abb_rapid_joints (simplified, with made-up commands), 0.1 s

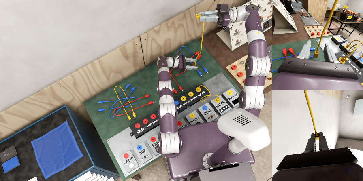R joints 13 38 -10 66 -90 -93 85, 569 -81 624, 18 98 0, -98 18 -1, 15. L joints -9 90 6 27 -104 -83 -122, 578 -105 135, -17 -95 -28, -98 18 0, 46. Torso joints 797. Base. Camera -149 258 1554, 40 4 -91, -17 -98 -12
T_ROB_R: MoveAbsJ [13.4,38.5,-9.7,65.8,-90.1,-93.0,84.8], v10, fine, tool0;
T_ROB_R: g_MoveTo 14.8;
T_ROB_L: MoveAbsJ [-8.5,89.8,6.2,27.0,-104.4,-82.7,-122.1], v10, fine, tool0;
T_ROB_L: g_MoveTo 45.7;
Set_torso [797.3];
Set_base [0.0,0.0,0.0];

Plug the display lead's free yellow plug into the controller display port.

T_ROB_R: MoveAbsJ [13.4,38.4,-9.6,65.9,-90.1,-93.0,84.7], v10, fine, tool0;
T_ROB_R: g_MoveTo 0.0;
T_ROB_L: MoveAbsJ [-9.2,86.0,8.2,29.4,-108.7,-78.9,-122.0], v200, fine, tool0;
T_ROB_L: g_MoveTo 35.6;
Set_base [-0.1,-0.1,0.0];
